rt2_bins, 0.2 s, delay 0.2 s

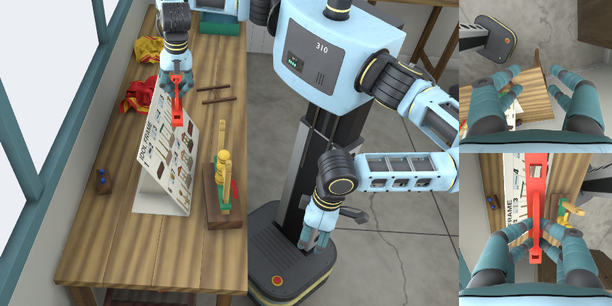R 411 -202 386, -1 -3 -100, -85 53 -1, 1, tips 19 -7 130, 19 9 131, -19 9 131, -19 -8 130. L 402 330 309, -1 -2 -100, 84 54 -2, 43, tips 19 30 131, 19 -30 131, -19 -30 131, -19 30 131. Base. Camera 922 588 1098, -48 -51 -71, -78 63 7

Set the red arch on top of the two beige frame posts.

0 115 151 114 128 128 128 255 128 128 128 128 128 128 128 128 128 128 128 128 128 128 128 128 128 128 155 128 128 128 128 128 128 128 128 128 128 128 128 128 128 128
